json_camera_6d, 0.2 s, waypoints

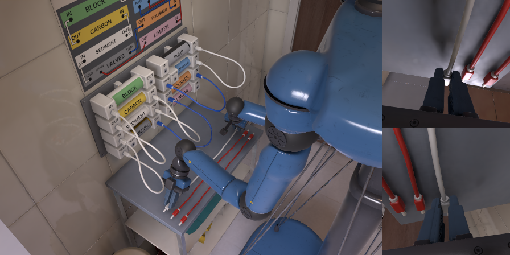R 210 -2 1505, 17 35 92, -86 -39 31, 13. L -80 281 1236, -27 91 32, 80 40 -45, 13. Base. Camera 1831, -5 -72 -70
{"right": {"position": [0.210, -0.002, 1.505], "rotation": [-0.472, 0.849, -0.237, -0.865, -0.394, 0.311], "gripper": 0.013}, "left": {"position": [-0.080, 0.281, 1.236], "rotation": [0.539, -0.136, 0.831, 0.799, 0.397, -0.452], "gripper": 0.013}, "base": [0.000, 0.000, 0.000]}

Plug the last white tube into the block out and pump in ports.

{"right": {"position": [0.239, -0.034, 1.485], "rotation": [-0.392, 0.883, -0.257, -0.917, -0.354, 0.182], "gripper": 0.000}, "left": {"position": [-0.055, 0.242, 1.219], "rotation": [0.615, -0.116, 0.780, 0.708, 0.517, -0.481], "gripper": 0.000}, "base": [0.000, 0.000, 0.000]}
